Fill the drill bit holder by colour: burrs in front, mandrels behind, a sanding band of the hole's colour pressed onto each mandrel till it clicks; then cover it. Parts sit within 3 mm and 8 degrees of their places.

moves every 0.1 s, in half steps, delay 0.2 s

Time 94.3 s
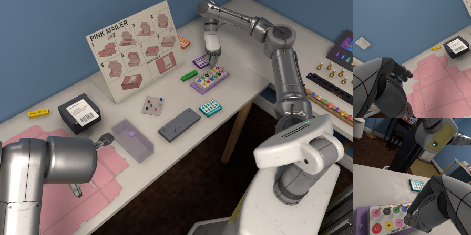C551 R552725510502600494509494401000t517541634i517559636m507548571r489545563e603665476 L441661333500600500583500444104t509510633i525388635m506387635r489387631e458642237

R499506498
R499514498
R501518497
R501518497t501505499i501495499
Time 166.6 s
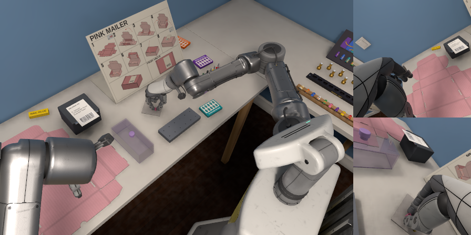C551 R491740454500600500400500507000t517539634i517561636m506547580r489543571e601685477 L440662333500600500583500444104t509510633i525388635m506387635r489387631e458642237

Rt501505499i501497499m501500497
Rr500501497
Rm500500498
Rt500503499
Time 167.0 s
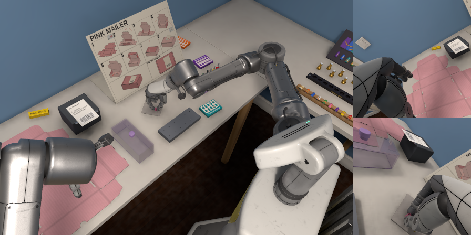C551 R491740454500600500400500507000t517540634i518561635m507547577r489544568e601685477 L440662333500600500583500444104t509510633i525388635m506387635r489387631e458642237

R502496499t500504499i500495499
R502482499t501508498i501491497m500500497r500500498
R505464502498500501500t501508498r500500497
R520448520492500501500t501509497m500500497
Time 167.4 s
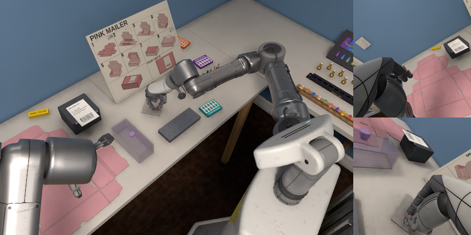C551 R491739454500600500400500507000t517540634i517560636m507547576r489544567e601685477 L440662333500600500583500444104t509510633i525388635m506387635r489387631e458642237

R539444539488500503500t501509497m500500497r500501497
R561456563484500503500t501509497m500500497r500501497
R575472576480502505500t501508498m500500497
R583482583479502503500t501508498m500500497r500501498
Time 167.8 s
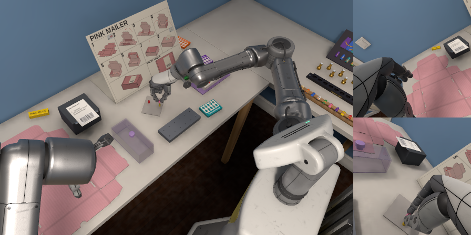C551 R496730459499600494400499507000t517540634i518560635m507547572r489545564e607679477 L440662333500600500583500444104t509510633i525388635m506387635r489387631e458642237

R584484585479502503500
R581484584479502503500t501509497m500501498r500501498
R581484584479502503500
R581482584479500503500
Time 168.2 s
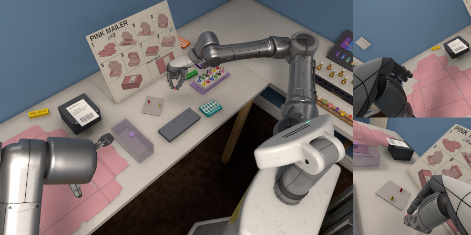C551 R514726478496598478400497509000t517540634i518560635m507548569r489546561e628668472 L441661333500600500583500444104t509510633i525388635m506387635r489387631e458642237

R582482581481500502500
R582484581482500504500e516492493
R582484581479500503500e505498498
R582484581479502503500
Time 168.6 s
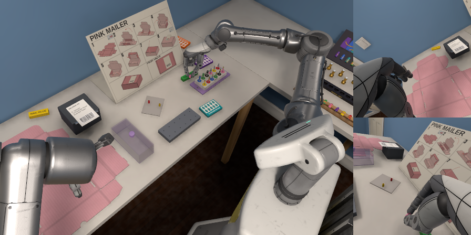C551 R531722494493594465401496510000t517540634i518560635m507548568r489546560e635664469 L441662333500600500583500444104t509510633i525388635m506387635r489387631e458642237

R582486580479502503500
R575498574481500502500
R563512564483500501500
R541532539487500499500
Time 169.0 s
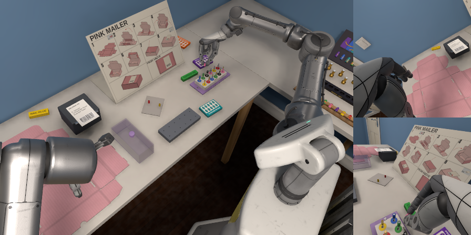C551 R547720511489587453401494512000t517540634i518560635m507548568r489546560e635667470 L441661333500600500583500444104t509510633i525388635m506387635r489387631e458642237

R518540516491500500500
R504528500
R501510497
hold
